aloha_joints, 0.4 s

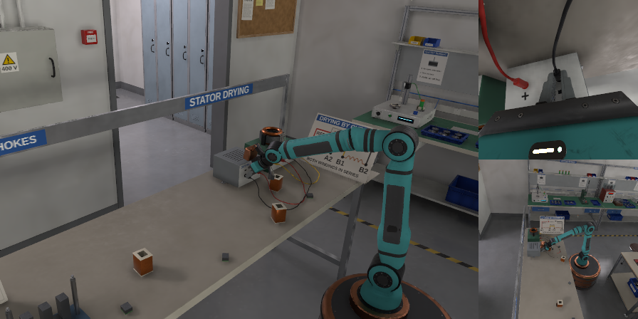R joints -23 2 112 -14 28 21, 741 255 66, 63 14 -77, -20 98 1, 12. Base. Camera -643 1427 949, 72 -57 -40, -60 -80 6
[-0.394, 0.027, 1.949, -0.251, 0.486, 0.370, 0.11, 0.000, 0.000, 0.000]

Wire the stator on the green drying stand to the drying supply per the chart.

[-0.394, 0.025, 1.952, -0.261, 0.473, 0.379, 0.36, 0.000, 0.000, 0.000]
